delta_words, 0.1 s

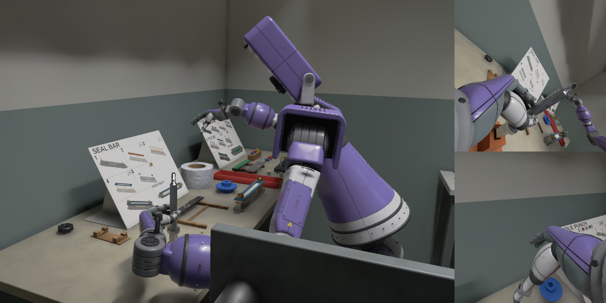R -136 278 1748, -69 71 -12, -40 -25 88, 96, tips 15 -12 123, 24 105 124, 6 106 125, -10 40 66. L -144 387 945, 54 0 84, 84 0 -54, 13, tips 15 -28 124, 23 -56 126, 5 -57 125, -11 -43 56. Base. Camera 533, 1 22 98, 100 -2 0

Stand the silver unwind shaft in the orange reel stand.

R right 0t500500500i499500500m500500500r500500500 L left 1 down 2 away 1 ccw 2 close 13t505477492i498513494m500511494r500500500 B500500500
